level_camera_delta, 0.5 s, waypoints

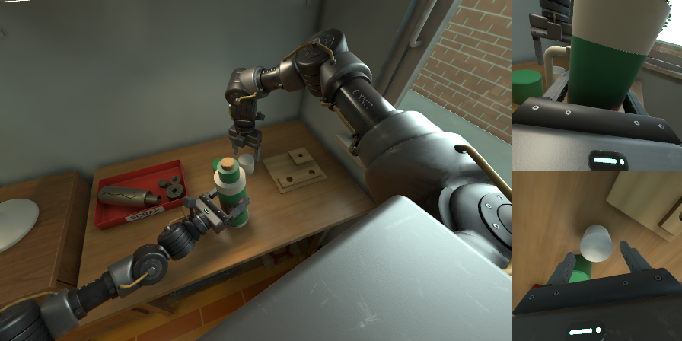R -37 573 570, 0 100 0, 89 0 -46, 82. L -60 527 359, 70 -1 71, 71 0 -70, 82. Base. Camera 658, 0 76 65, 100 0 0

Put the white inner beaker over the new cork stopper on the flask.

R499540499500500500500 L500500500500500500490 B500500500
